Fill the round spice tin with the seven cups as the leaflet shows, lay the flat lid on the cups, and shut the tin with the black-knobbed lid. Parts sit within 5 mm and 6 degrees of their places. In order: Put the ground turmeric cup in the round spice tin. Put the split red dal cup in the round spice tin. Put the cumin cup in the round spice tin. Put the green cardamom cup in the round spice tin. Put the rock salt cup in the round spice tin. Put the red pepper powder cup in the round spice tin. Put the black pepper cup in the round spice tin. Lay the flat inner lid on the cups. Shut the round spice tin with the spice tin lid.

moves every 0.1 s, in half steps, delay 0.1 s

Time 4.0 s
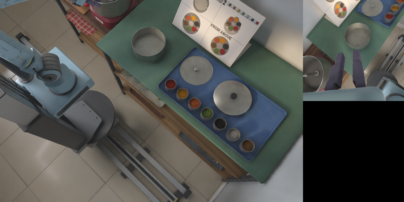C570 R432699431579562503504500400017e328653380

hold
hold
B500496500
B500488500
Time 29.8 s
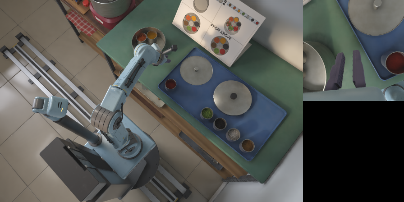C570 R506766396553580526545499411017e440719310

R569500408498530502500
R567500411500528502500
R567500409500530500500e492500499
R569500408500530500500
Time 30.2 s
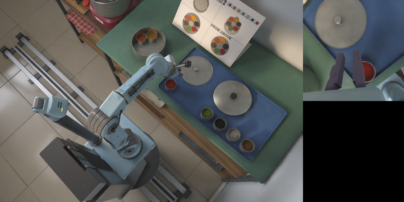C570 R521766376557581514525500403017e438719308

R569500408500530500500
R569500410500530502500
R567500411500530502500
R567500409500530500500
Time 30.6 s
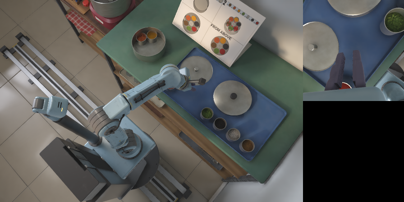C570 R536766356558581501502500400017e440719308

R567500411500530500500
R567500411500530500500
R567500411500528500500
R567500409498528500500
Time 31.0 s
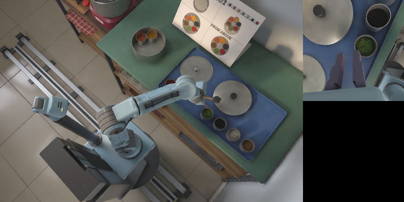C570 R550766336556582489480501402017e447719309

R567500409498528502500
R567500411500528502500
R567500411500526500500
R567502409500526500500
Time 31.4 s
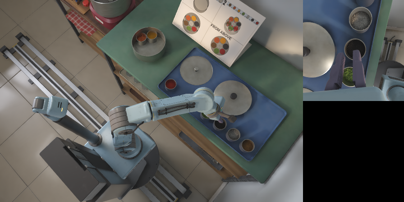C570 R565766317552583477460500408017e459721309

R563504411500524500500
R560510418500522500500
R554514429500518500500
R544516443500514500500
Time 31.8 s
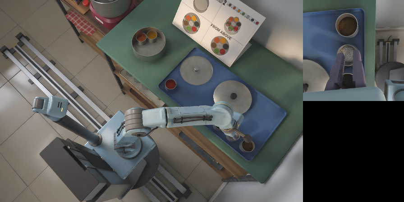C570 R578767297546583469444500417017e473724308

R530514457500510500500
R520512473500506500500
R510506488
R503502495
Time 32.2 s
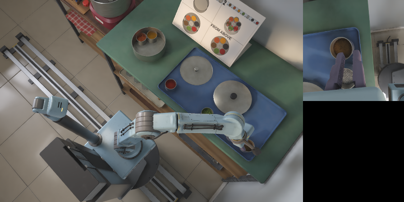C570 R586770288543583465437500422017e482727306

hold
R500500500
hold
R502506500e503500493
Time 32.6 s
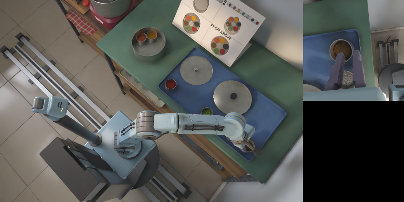C570 R586770287543583465437500422017e482727306

R508516497e507502493
R512530496e512506496
R514542498e514508498
R512542500
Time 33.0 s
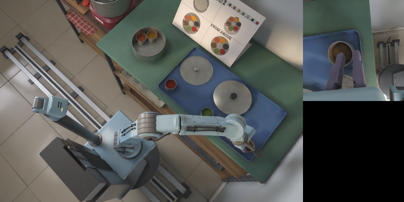C570 R588775286543583465437500422017e484728305

R506532501
R502516502
R500506500
hold
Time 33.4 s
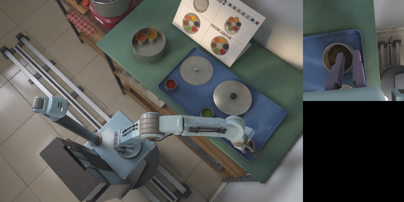C570 R589781287543583465437500422017e486729305

hold
R500500500500500500483
hold
hold
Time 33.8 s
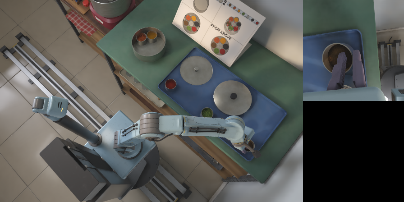C570 R589781287543583465437500422009e486729305

hold
hold
hold
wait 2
R500488502
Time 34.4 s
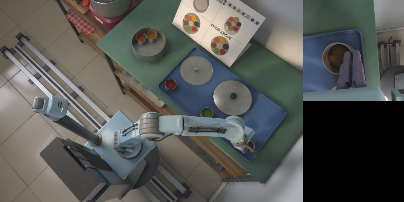C570 R589781286543583465437500422003e486729305

R500470502
R500442502500496498500
R495422507500492498500
R476418528500486500500
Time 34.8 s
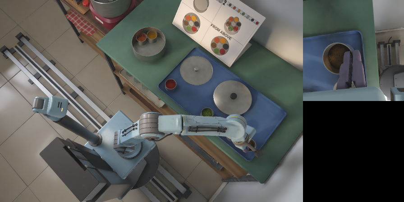C570 R589775287544583465438500421003e485729305

R455432551500482500500
R438458570498480500500
R428480582498478500500
R424494587500476500500
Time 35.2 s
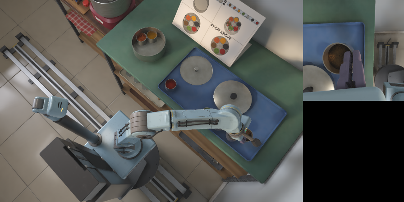C570 R580760297548583471448500414003e475725306

R424498587502474500500
R424500587500474502500
R422500587500474502500
R424500587500474500500
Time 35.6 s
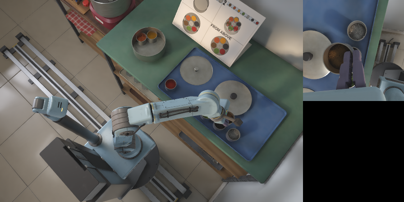C570 R564759316553582480466499406003e457720308

R424500587500472500500
R423500589500472502500
R424500587500472502500
R423500589500472500500
